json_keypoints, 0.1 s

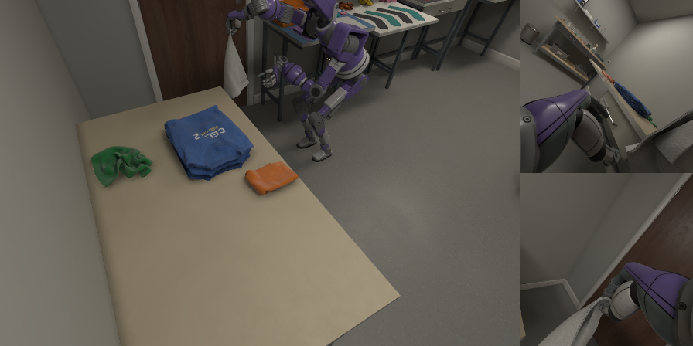R 692 -60 1067, 16 -26 -95, 50 -81 31, 0, tips 16 43 122, 21 56 125, 4 55 124, -13 51 122. L 538 -3 790, 99 -3 -16, -3 -100 -3, 61, tips 15 -9 125, 21 -85 125, 4 -85 125, -13 -86 122. Base. Camera 1343 1403 1697, -34 -59 -73, -88 48 2
{"right": {"points": [672.9, -28.4, 1181.0, 686.8, -51.7, 1063.7, 696.8, -67.9, 1069.8], "thumb": [15.7, 42.7, 122.4], "index": [20.6, 56.0, 125.2], "middle": [4.1, 55.1, 124.4], "ring": [-12.7, 51.1, 121.8]}, "left": {"points": [419.7, 0.0, 809.2, 536.7, -43.9, 788.2, 539.4, 37.3, 790.9], "thumb": [15.0, -8.5, 124.7], "index": [21.4, -84.7, 125.4], "middle": [3.6, -85.0, 125.2], "ring": [-12.9, -85.6, 121.6]}, "base": [0.0, 0.0, 0.000]}

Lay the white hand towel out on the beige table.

{"right": {"points": [670.5, -28.4, 1180.4, 684.7, -52.5, 1063.3, 694.4, -68.8, 1069.5], "thumb": [17.6, 58.3, 115.5], "index": [19.7, 43.3, 120.3], "middle": [3.8, 50.6, 123.0]}, "left": {"points": [419.7, -7.8, 807.6, 537.6, -49.7, 787.1, 538.4, 31.9, 787.4], "thumb": [15.5, -8.4, 124.6], "index": [21.4, -84.5, 125.5], "middle": [3.6, -85.2, 125.2], "ring": [-12.8, -85.0, 121.6]}, "base": [0.1, 0.0, 0.000]}
